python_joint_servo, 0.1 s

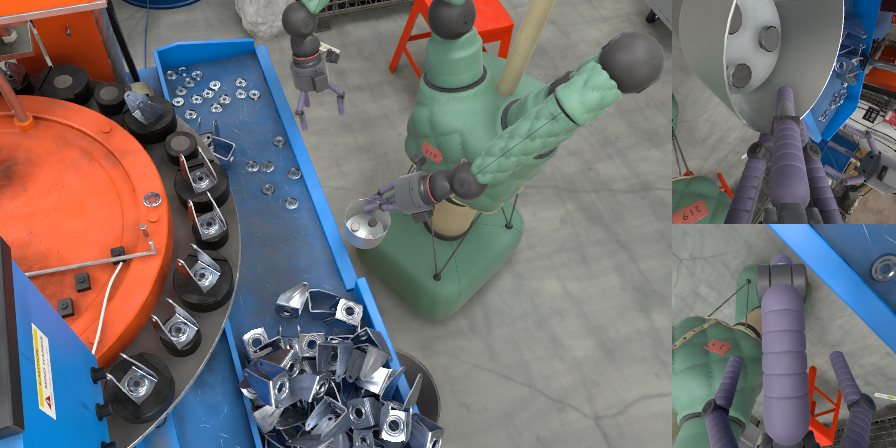R joints 15 6 12 116 0 43 -60, 420 -246 844, 5 33 -94, 70 -68 -21, 102. L joints -3 10 30 112 85 21 -20, 505 11 834, 39 -64 -66, 73 -23 65, 10. Torso joints 68. Camera 1125 430 1940, -40 -33 -85, -71 70 6
right.servo_j([0.268, 0.108, 0.205, 2.021, 0.007, 0.758, -1.052])
right.gripper.move(0.102)
left.servo_j([-0.051, 0.182, 0.525, 1.952, 1.486, 0.366, -0.355])
left.gripper.move(0.010)
torso.move(0.068)

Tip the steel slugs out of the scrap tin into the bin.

right.servo_j([0.267, 0.108, 0.205, 2.021, 0.005, 0.757, -1.050])
left.servo_j([0.080, 0.045, 0.674, 2.008, 1.621, 0.409, -0.521])
left.gripper.move(0.000)
